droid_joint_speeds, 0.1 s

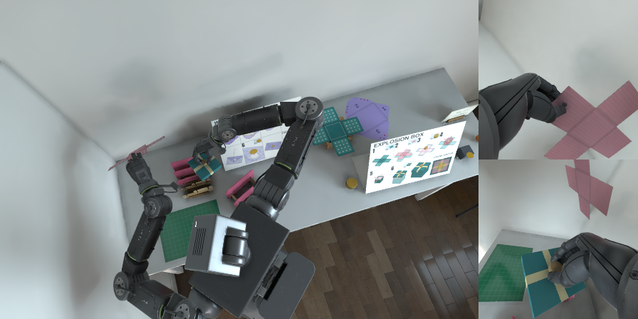R joints -5 93 -8 130 99 -37 13, 390 -239 345, -17 37 -91, 90 44 1, 16, tips 11 24 104, 20 50 105, 4 53 104, -8 36 47, -19 35 43. L joints 55 14 -60 119 -13 -64 52, 536 -93 518, 78 -32 -53, -44 31 -84, 0, tips 12 -35 103, 20 -43 104, 5 -41 105, -9 -36 47, -18 -36 42. Torso joints 876. Base. Camera -34 38 1556, 24 -28 -93, -84 -54 -5

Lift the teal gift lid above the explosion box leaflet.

[0.02, 0.07, -0.06, 0.00, 0.06, 0.07, -0.04, 1.00, 0.000, 0.000, 0.000, 0.000, 0.000, 0.000, 0.000, 0.000, 0.000, 0.000, 0.000, 0.000, 0.000, 0.000, 0.000, 0.00, -0.01, -0.01, 0.00, -0.01, -0.01, 0.00, 1.00, 0.000, 0.000, 0.000, 0.000, 0.000, 0.000, 0.000, 0.000, 0.000, 0.000, 0.000, 0.000, 0.000, 0.000, 0.000, 0.000, -0.004, -0.004, -0.01]
